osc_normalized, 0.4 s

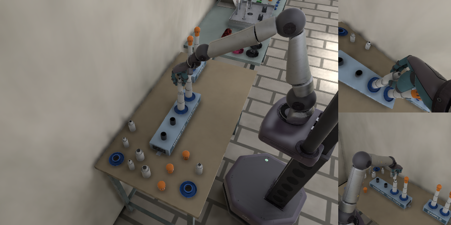R 591 180 1033, 0 1 -100, 96 28 0, 18, tips 15 28 124, 24 62 126, 5 60 126, -11 43 56, -22 42 51. Base. Camera 15 886 1884, 44 -47 -77, -77 -64 -6

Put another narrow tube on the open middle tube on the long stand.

[0.007, -0.020, -0.016, 0.002, 0.001, -0.012, 0.94, 0.000, 0.000, 0.000, 0.000, 0.000, 0.000, 0.000, 0.000, 0.000, 0.000, 0.000, 0.000, 0.000, 0.000, 0.000, 0.000, 0.000, 0.000]
